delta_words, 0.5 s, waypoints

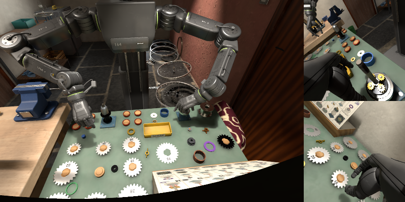R -256 472 387, 12 99 4, 37 -1 -93, 10, tips 13 23 105, 13 55 105, 5 37 62, -9 34 55, -18 33 50. L 163 515 514, 0 99 15, 100 0 4, 58, tips 12 9 104, 13 -86 105, 5 -37 62, -8 -34 56, -18 -33 50. Base. Camera 1404, 0 66 75, 100 0 0

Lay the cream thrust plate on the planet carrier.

R right 0 open 1t500500500i500500500m500500499r500500499l501500499 L left 10 up 7 away 1 tipaway 1 cw 2 close 15t501488495i500511492m500500499r500500499l500500500 B500500500
